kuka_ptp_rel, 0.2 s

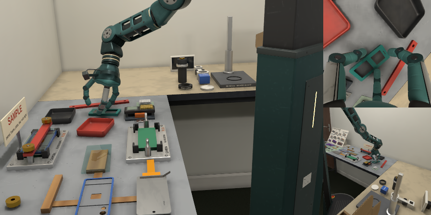R joints -26 29 38 35 -76 34, 467 267 35, 30 21 -93, 87 -46 18, 60, tips 0 -36 153, 31 18 153, -36 21 153. Torso joints 826. Base. Camera -597 905 441, 71 -62 -33, -67 -74 -4

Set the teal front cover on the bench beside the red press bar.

PTP_REL {A1 0.23, A2 -5.98, A3 15.90, A4 -0.10, A5 -7.81, A6 9.08}
GRIP(62.8)
SET_middle({middle_x -1.0, middle_y 0.8, middle_z 0.4})
